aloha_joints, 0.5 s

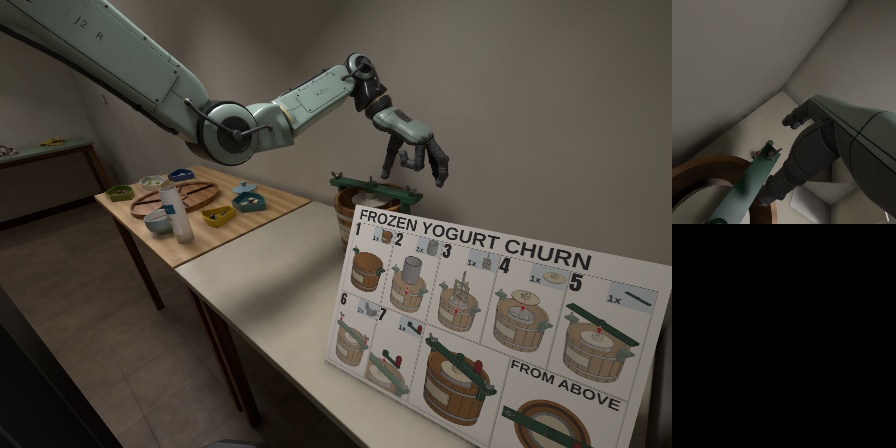R joints -21 34 71 -36 -94 70, 726 129 241, 0 -1 -100, 58 -82 1, 115, tips 19 -13 148, 30 120 151, 8 126 150, -13 49 80. Torso joints 816. Base. Camera 303 -475 505, 30 84 -46, 92 -38 -10
[-0.374, 0.598, 1.240, -0.631, -1.640, 1.217, 1.00, 0.019, -0.013, 0.148, 0.030, 0.120, 0.151, 0.008, 0.126, 0.150, -0.013, 0.049, 0.080, 0.816, 0.000, 0.000, 0.000]

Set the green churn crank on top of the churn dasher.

[-0.387, 0.567, 1.295, -0.634, -1.663, 1.209, 1.00, 0.019, -0.013, 0.148, 0.030, 0.125, 0.149, 0.008, 0.126, 0.150, -0.013, 0.049, 0.080, 0.816, 0.011, 0.000, -0.006]
